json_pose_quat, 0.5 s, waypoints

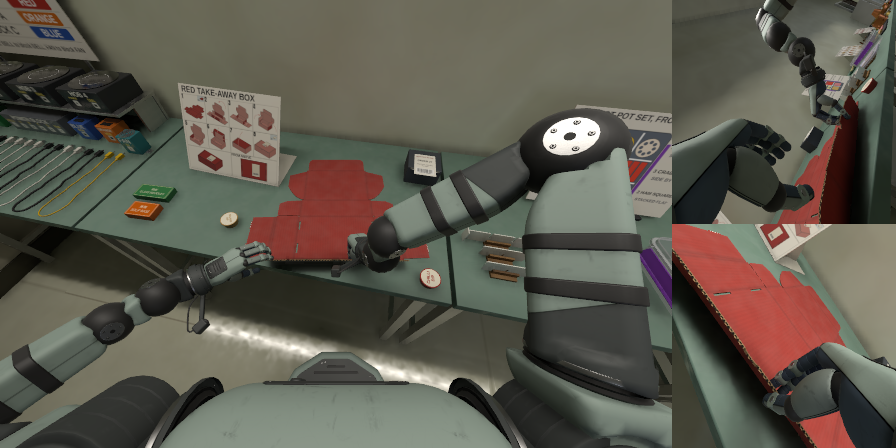R 412 -44 876, -6 6 -100, 98 17 -5, 4, tips 13 28 105, 17 46 106, 3 45 105, -10 42 103. L 365 179 939, 46 -54 -71, -31 65 -69, 44, tips 13 -11 104, 18 -67 105, 4 -68 105, -10 -68 102. Base. Head 0 54. Camera 126 2 1431, 59 0 -81, 0 -100 0
{"right": {"position": [0.412, -0.044, 0.876], "rotation": [0.042, -0.645, -0.763, -0.002], "gripper": 0.004, "thumb": [0.013, 0.028, 0.105], "index": [0.017, 0.046, 0.106], "middle": [0.003, 0.045, 0.105], "ring": [-0.010, 0.042, 0.103]}, "left": {"position": [0.365, 0.179, 0.939], "rotation": [0.164, -0.236, 0.893, -0.345], "gripper": 0.044, "thumb": [0.013, -0.011, 0.104], "index": [0.018, -0.067, 0.105], "middle": [0.004, -0.068, 0.105], "ring": [-0.010, -0.068, 0.102]}, "base": [0.000, 0.000, 0.000], "head": [0.002, 0.942]}

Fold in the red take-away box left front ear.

{"right": {"position": [0.412, -0.045, 0.876], "rotation": [0.043, -0.644, -0.763, -0.001], "gripper": 0.000, "thumb": [0.018, 0.067, 0.082], "index": [0.016, 0.024, 0.092], "middle": [0.005, 0.031, 0.098], "ring": [-0.009, 0.033, 0.099]}, "left": {"thumb": [0.012, -0.010, 0.104], "ring": [-0.010, -0.069, 0.102]}}
